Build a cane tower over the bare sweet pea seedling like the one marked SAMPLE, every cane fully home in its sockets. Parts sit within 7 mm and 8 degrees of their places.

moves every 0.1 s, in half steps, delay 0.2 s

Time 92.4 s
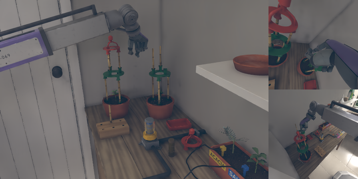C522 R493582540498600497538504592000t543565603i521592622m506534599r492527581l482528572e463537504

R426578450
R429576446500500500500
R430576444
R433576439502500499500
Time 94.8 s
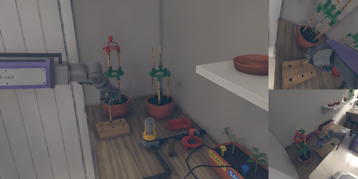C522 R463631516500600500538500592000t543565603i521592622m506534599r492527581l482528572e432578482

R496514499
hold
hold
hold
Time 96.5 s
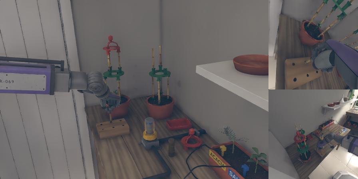C522 R462638516500600500538500592000t525564597i521592622m505533599r492527581l482528572e431582482

R501468498t499500500m500501500
R501434498
R500404500502504501500
R500394500502506501500
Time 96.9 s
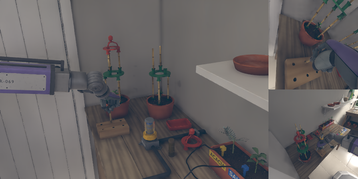C522 R462635516500600500538500592000t525564595i521592622m505533599r492527581l482528572e431578482

R504386499500508500500m500501501
R515382500500510500500m500501502
R532382504500512500500
R554392508500512500500
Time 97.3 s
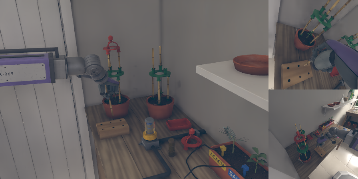C522 R463612516500600500543500590000t526563596i521592622m505533599r492527580l482528572e431561482

R576406510500512500500
R594422512500512500500
R606434515502512501500
R608442520501512498500
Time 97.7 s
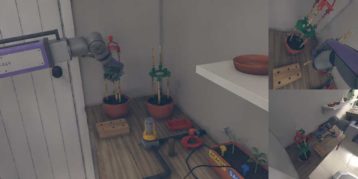C522 R473596518500600500549500587000t526563596i521592622m505533600r492527580l482528572e441547485

R609444527501512498500
R605446532501510498500
R603446540500510500500
R599446547501510498500
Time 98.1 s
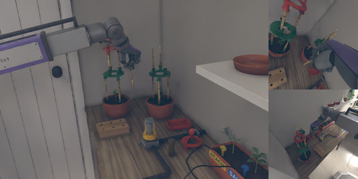C522 R496583523500600500556500583000t526563596i521592622m505533600r492527580l482528572e460537491

R597446555501512498500
R594446560501512498500
R591444563502512499500
R586448564502510499500
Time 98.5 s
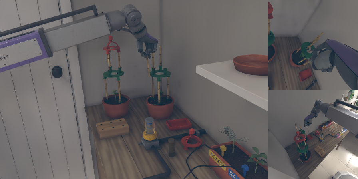C522 R513575532500600500561500579000t526563596i521592622m505533600r492527580l482528572e477528501

R572474556501510498500
R555500543501510498500
R531510525
hold
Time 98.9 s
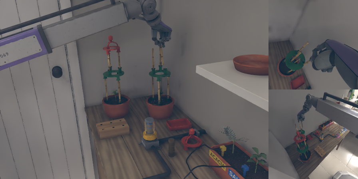C522 R529568544500600500567500575000t526563596i521592622m505533600r492527580l482528572e491523512

hold
R497498497
hold
hold
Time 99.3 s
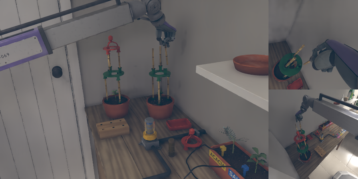C522 R531569545500600500567499574000t526563596i521592622m505533600r492527580l482528572e492524513

hold
R497498497
hold
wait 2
R498510499499500510500
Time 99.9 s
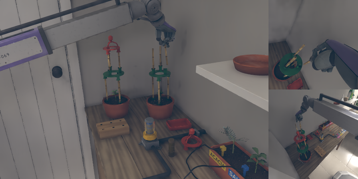C522 R531569545501600500567499574000t526563596i521592622m505533600r492527580l482528572e491524513

R498524501500500516500
R498534501500500515500
R498534499
R499542498
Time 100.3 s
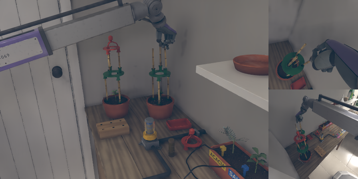C522 R530573546493600500567504574000t526563596i521592622m505533600r492527580l482528572e494527513

R503546497
R502536499
hold
hold
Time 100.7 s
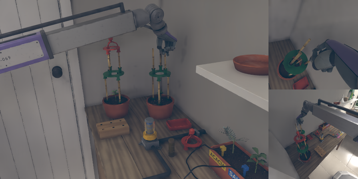C522 R531581546493600500567505574000t526563596i521592622m505533600r492527580l482528572e495533513

hold
hold
Rt502503499m500500499
hold
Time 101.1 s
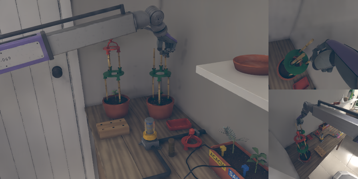C522 R531581546493600500567505574000t526564595i521592622m505533600r492527580l482528572e495534513

Rt502501499
R499498498t502499500m500500501
hold
Rt501499501
